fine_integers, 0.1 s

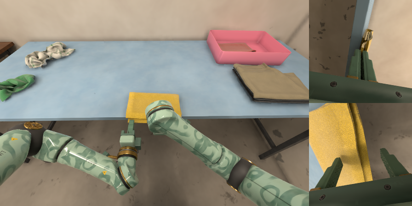R 478 -20 20, 51 -1 -86, -86 -1 -51, 76. L 464 97 8, 99 2 -13, 13 -2 99, 3. Base. Head 0 50. Camera 178 0 487, 64 0 -77, 0 -100 0
47773,-2046,1963,-19338,19120,-5468,7645,46394,9691,761,13134,13132,11773,280,0,0,0,-16,8719

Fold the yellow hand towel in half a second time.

47385,-2540,3125,-18504,18310,-6563,6645,46385,9686,769,13136,13130,11779,291,9,-5,0,-16,8717
